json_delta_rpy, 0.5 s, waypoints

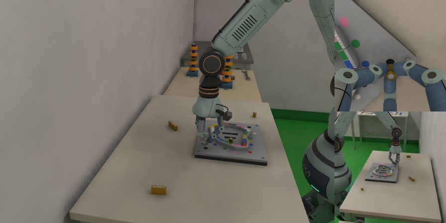R 408 -26 53, -1 1 -100, 100 -6 -1, 8, tips 0 -11 146, 11 6 146, -11 6 146. Base. Camera 574 731 484, -5 -91 -40, -100 5 0

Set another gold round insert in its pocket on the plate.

{"arm": {"position": {"x": -0.3, "y": -0.3, "z": -8.5}, "rotation": {"roll": 0.1, "pitch": 0.2, "yaw": 0.0}, "grip": 0.00, "thumb": {"thumb_x": 0.0, "thumb_y": 11.0, "thumb_z": -5.4}, "index": {"index_x": -14.1, "index_y": -8.4, "index_z": -9.0}, "middle": {"middle_x": 15.1, "middle_y": -8.7, "middle_z": -9.0}}, "base": {"forward": 0.1, "left": 0.0, "turn_left": 0.0}}
